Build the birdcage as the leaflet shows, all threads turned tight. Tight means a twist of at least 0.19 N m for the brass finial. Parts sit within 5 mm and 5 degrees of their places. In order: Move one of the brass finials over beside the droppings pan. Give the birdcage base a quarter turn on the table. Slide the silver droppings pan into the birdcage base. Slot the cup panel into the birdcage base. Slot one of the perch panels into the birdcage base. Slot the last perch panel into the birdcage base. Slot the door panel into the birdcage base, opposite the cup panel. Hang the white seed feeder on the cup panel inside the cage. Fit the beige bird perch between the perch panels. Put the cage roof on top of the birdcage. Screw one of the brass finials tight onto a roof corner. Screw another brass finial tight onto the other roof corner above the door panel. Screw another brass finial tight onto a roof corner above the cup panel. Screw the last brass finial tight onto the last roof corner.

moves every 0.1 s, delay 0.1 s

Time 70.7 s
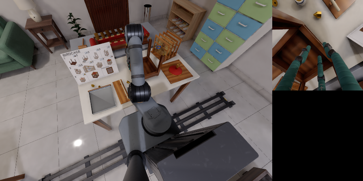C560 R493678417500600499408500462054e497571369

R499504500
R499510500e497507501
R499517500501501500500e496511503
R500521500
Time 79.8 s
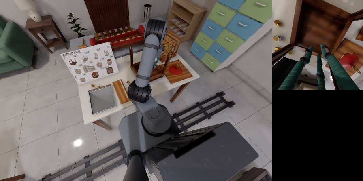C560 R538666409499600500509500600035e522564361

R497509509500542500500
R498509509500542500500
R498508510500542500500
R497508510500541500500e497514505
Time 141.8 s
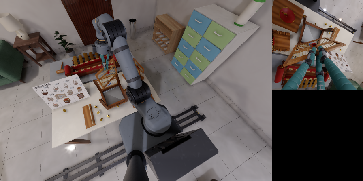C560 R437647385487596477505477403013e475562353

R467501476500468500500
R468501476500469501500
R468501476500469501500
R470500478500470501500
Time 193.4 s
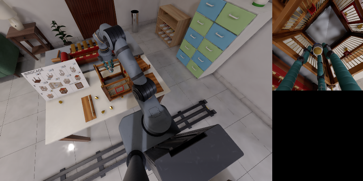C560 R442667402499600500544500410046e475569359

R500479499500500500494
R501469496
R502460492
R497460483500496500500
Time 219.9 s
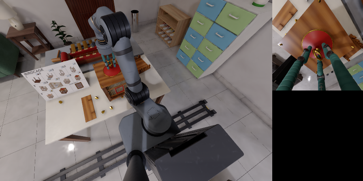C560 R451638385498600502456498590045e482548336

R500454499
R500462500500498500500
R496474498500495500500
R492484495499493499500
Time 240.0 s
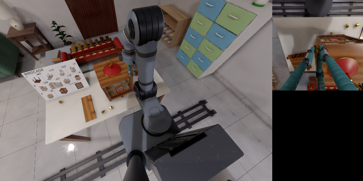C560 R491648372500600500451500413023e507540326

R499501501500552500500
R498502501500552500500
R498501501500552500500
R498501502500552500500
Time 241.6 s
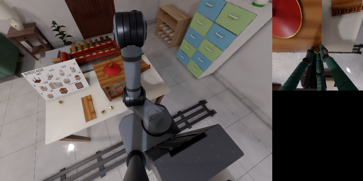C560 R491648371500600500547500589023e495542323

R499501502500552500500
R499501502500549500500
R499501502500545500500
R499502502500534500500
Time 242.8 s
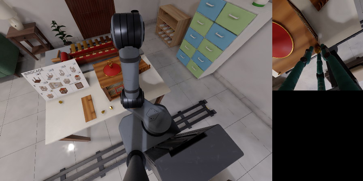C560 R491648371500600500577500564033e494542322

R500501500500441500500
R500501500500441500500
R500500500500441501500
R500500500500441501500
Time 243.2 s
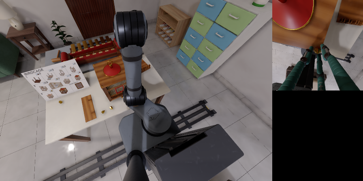C560 R491648371500600500499500600033e496542323

R500500500500442500500
R500500500500441500500
R500500500500441501500
R500500500500442501500
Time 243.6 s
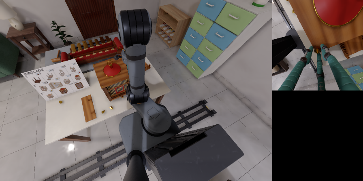C560 R491648371500600500422500563033e499541323

R500500500500441500500
R500500500500441500500
R500500500500441500500
R500500500500441501500
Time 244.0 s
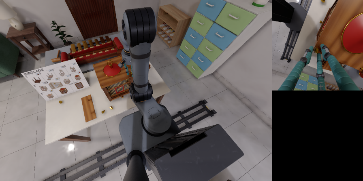C560 R491648371500600500402500480033e502541324

R500500500499441501500
R500500500499441500500
R500500500500441500500
R500500500500441501500
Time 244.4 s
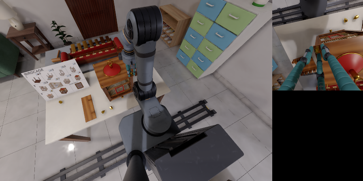C560 R491648371500600500453500412033e506540326

R500500500500441501500
R500500500500442500500
R500500500500442500500
R500500500500441500500
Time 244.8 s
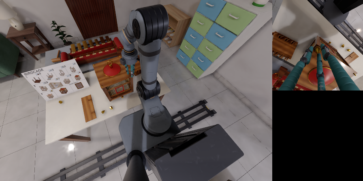C560 R491648371500600500538500408033e510540327

R500500500500442501500
R500500500500447501500
R500500500500459500480
R500500500500492500500
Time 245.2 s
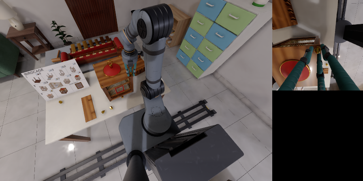C560 R491648371500600500593500464033e514541329

R500500500500526500500
R500500500500547500500
R500500500500556500500
R500500500500559500500
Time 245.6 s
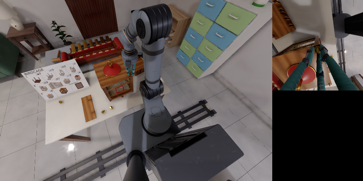C560 R491648371500600500571500430024e513541329

R500500500500558500500
R500500500500558500500
R500500500500559500500
R500500500499558500500e488500496
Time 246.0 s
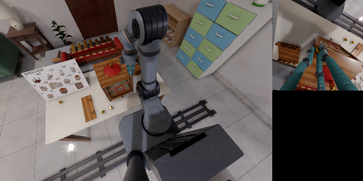C560 R491648371500600500492500400023e510540327

R500500499499558500500
R500500499500558500500
R500500499500558500500
R500500499499558500500
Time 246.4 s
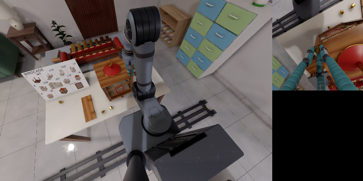C560 R491648371499600500419500442023e505540325

R500500499499558500500
R499500499499558500500
R499500499499558500500
R499500500499558500500
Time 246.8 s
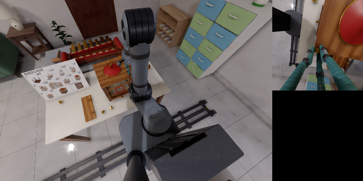C560 R491648371500600501403500525023e502541324

R499500500499558500500
R499500500499558500500
R499500500499558500500
R499500500499559500500
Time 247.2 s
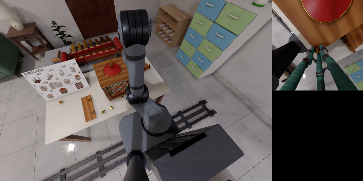C560 R491648371500600500456500590023e498541323

R499500500500559500500
R499500500500558500500
R499500501500558500500
R499500501500558500500
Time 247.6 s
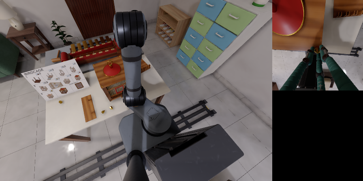C560 R491648371500600500541500591023e495542323

R499500501500557500500
R499500501500552500500
R499500501500544500500
R500500501500526500500
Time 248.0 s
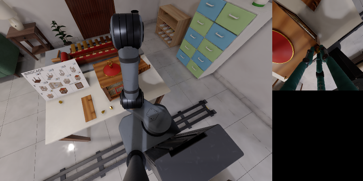C560 R491648371500600500594500533023e493542322

hold
hold
hold
R500500501500483500510
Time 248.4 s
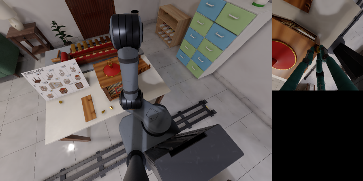C560 R491648371500600500598500519023e493543322

R500500501500464500500
R500500501500453500500
R500501500500448500500
R500500499500445500500
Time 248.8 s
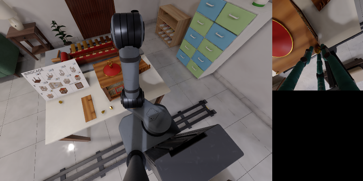C560 R491648371500600500575500567034e494542322

R500500499500444501500
R500500500500444501500
R500500500500444500500
R500500500500444500500
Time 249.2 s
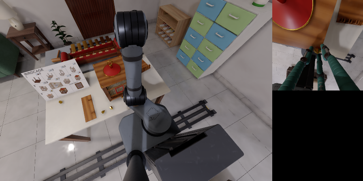C560 R491648371500600500501500600033e496542323

R500500500500445500500
R500500500500445500500
R500500500500445501500
R500500500500444501500
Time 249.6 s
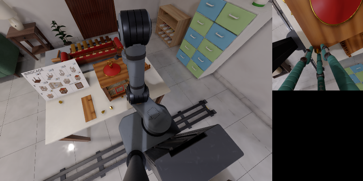C560 R491648371500600500426500568033e498541323

R500500500500444500500
R500500500500444500500
R500500500500445500500
R500500500499445500500
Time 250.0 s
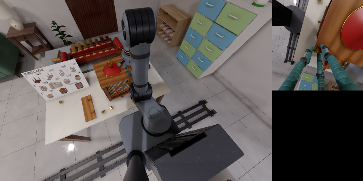C560 R491648371500600501400500491033e502541324

R500500500499445500500
R500500500500445501500
R500500500500445501500
R500500499500445500500
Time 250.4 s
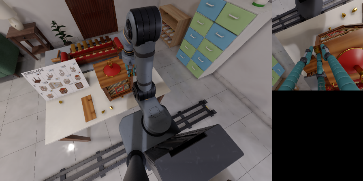C560 R491648371500600500440500420033e506540326

R500500500500445500500
R500500500500444500500
R500500500500444501500
R500500500500445501500
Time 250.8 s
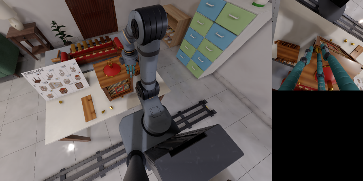C560 R491648371500600500519500402033e509540327

R500500500500445500500
R500500500500444500500
R500500500500446500500
R500500500500450500500
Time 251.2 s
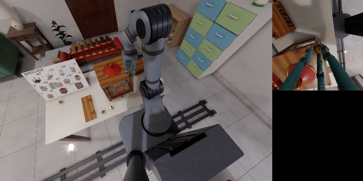C560 R491648371500600500585500447033e513541329

R500500500500461500480
R500500500500493500500
R500500500500526500500
R500500500500546500500
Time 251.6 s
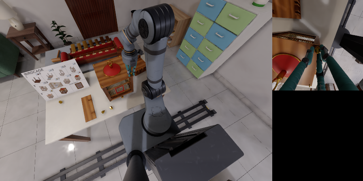C560 R491648371500600500597500476025e515541329

R499500500500554500500
R499500500500557500500e490499496
R499500500500556500500
R499500500500557500500
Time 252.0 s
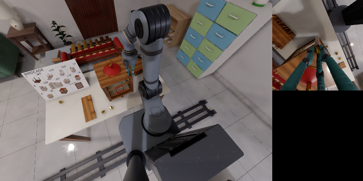C560 R491648371500600500551500414024e512541328

R499500500500556500500
R499500500500556500500
R499500500500557500500
R499500500500557500500
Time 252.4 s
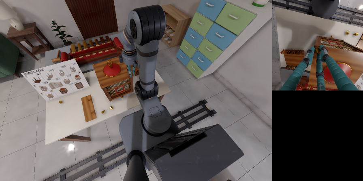C560 R491648371500600500470500405023e508540327

R500500500500556500500
R500500500500556500500
R500500500500556500500
R500500500500557500500
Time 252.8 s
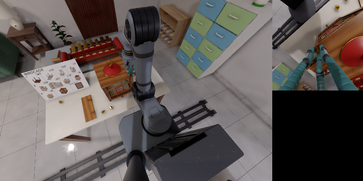C560 R491648371500600500409500460023e505540325

R500500500500556500500
R500500500500556500500
R500500500500556500500
R500500500500557500500
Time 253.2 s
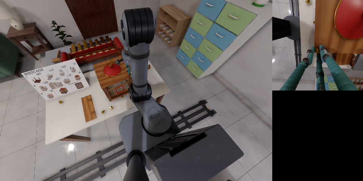C560 R491648371500600500409500541023e501541324

R500500500499557500500
R500500500499556500500
R500500500500556500500
R500500500500557500500
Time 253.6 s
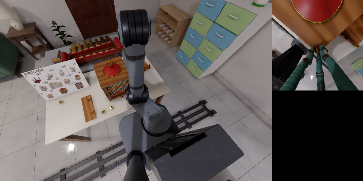C560 R491648371500600500470500595023e498541324

R500500500500557500500
R500500500499556500500
R499501500499556500500
R499501500499556500500
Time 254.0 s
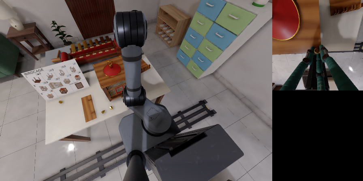C560 R491648371499600500552500585023e496542323

R499501500499556500500
R499501500499551500500
R499501500499542500500
R499500500499525500500
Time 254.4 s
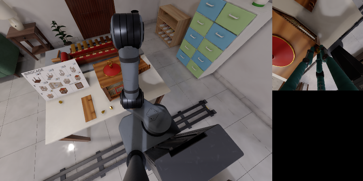C560 R491648371500600500597500524023e493542322

hold
hold
hold
R499500500500481500510
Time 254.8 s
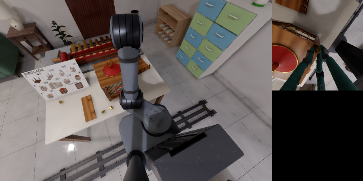C560 R491648371500600500600500509023e493543322

R499500500500462500500
R499500500500450500500
R500500500500444500500
R501500500500442500500
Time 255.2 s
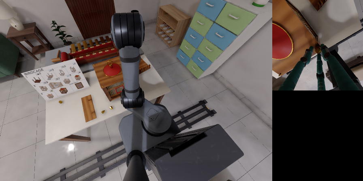C560 R491648371500600500579500562033e494542322

R501501500500441500500
R500500500500441501500
R500500500500441501500
R500500500500441500500
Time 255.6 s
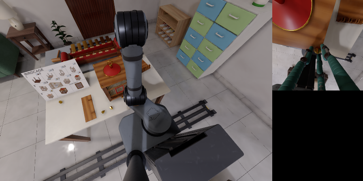C560 R491649371500600500503500600033e496542323

R500500500500441500500
R500500500500441500500
R500500500500441501500
R500500500500441501500
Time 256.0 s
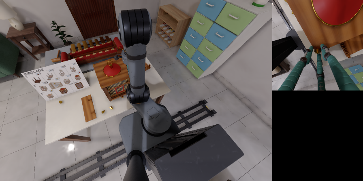C560 R491649371500600500424500565033e499541324

R500500500500441500500
R500500500500441500500
R500500500500441500500
R501500500499441500500
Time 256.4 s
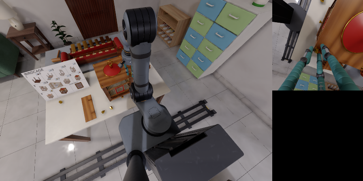C560 R491649371500600500402500483033e503541325

R500500500499441500500
R500500500500442501500
R500500500500442501500
R500500499500441500500
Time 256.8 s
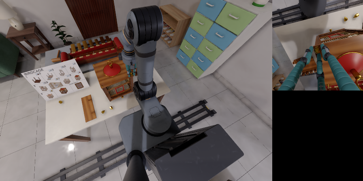C560 R491649371500600500451500413033e507540326

R500500500500441500500
R500500500500441500500
R500500500499442501500
R500500500499441500500
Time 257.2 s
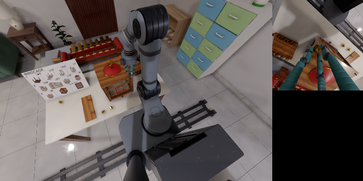C560 R491649371500600500536500407033e510541328

R500500500500442500500
R500500500500448501500
R500500500500459501480
R500500500500492500500e498500499
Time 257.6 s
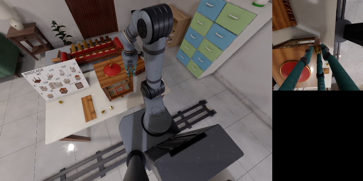C560 R491649371500600500592500462033e514541330

R500500500500526500500
R499500500500547500500
R500500499500555500500
R499500499500558500500
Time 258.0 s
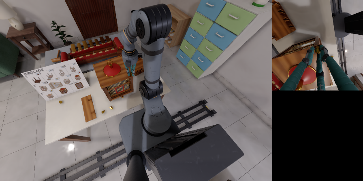C560 R491649371500600500570500429024e513541329

R499500499499559500500
R499500499499559500500
R499500499500559500500
R499500500500559500500
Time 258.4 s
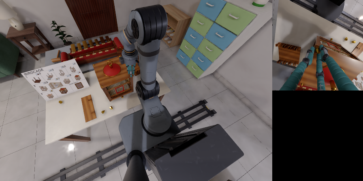C560 R491649371500600500490500400023e509541327

R499500500499558500500
R499500500499558500500
R499500500500559500500
R499500500500559500500
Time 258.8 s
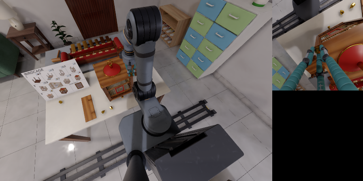C560 R491649371500600500418500443023e506541326

R499500500500558500500
R499500501499558500500
R499500501499558500500
R499500501500558500500
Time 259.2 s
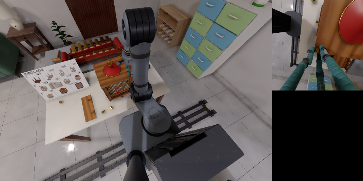C560 R491649371500600500404500527023e502541325

R499500501500558500500
R499500501500558500500
R500500501499558500500
R500500501499558500500
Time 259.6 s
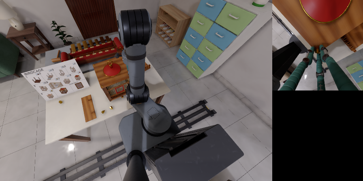C560 R491649371499600500458500591023e499541324

R500500501500559500500
R500500500500558500500
R500500500499559500500
R500501500499559500500
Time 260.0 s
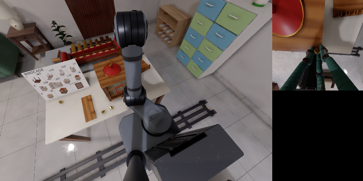C560 R491649371499600500543500590023e496542323

R500501500499557500500
R500501500499552500500
R500501500499544500500
R500500500499526500500
